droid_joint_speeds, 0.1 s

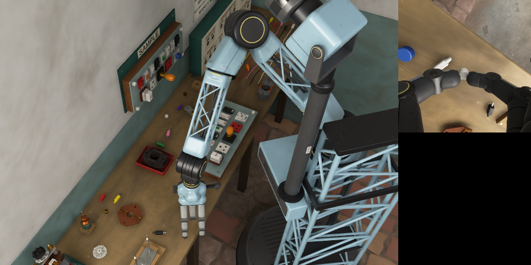R joints -48 43 54 125 -57 41 -28, 52 525 847, 0 1 -100, -98 19 0, 8, tips 0 -18 158, 30 105 171, 0 13 160, -30 106 171. Torso joints 464. Camera -799 734 2347, 61 -17 -77, -26 -97 1

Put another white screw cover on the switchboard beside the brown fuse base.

[0.25, -0.45, -0.22, 0.37, 0.32, -0.38, 1.00, 1.00, 0.000, 0.000, 0.000, 0.000, 0.017, -0.008, 0.000, 0.000, 0.000, 0.000, 0.000, 0.000, 0.000]
